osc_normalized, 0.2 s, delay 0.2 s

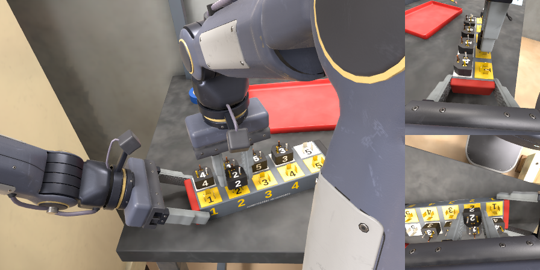R 389 -103 75, 0 0 -100, -35 94 0, 32. L 381 -30 25, 29 -77 -57, -94 -35 0, 75. Camera 1 -165 489, 75 19 -63, 11 -98 -17

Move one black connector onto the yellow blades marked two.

[-0.002, -0.001, -0.030, 0.000, 0.000, 0.000, 0.99, 0.000, 0.000, 0.000, 0.000, 0.000, 0.000, -0.18]
